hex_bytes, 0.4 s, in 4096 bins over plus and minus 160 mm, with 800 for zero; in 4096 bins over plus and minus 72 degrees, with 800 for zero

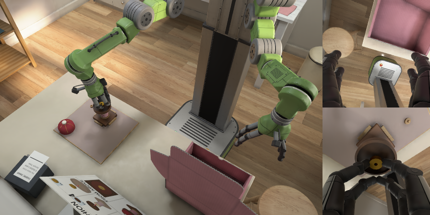R -255 860 724, 21 98 6, -23 0 97, 18, tips 18 -17 146, 18 17 146, -18 6 143, -18 -6 142. L 332 759 440, -14 99 -7, -94 -11 32, 126, tips 18 74 147, 18 -74 147, -18 -74 147, -18 74 147. Base. Camera 974, 0 78 63, 100 1 0

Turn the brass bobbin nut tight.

8018197FC7D97FF753D227FE74C83B8008E385180088083080078282F800800800800800800000800800800800800800800800800800800800800800800
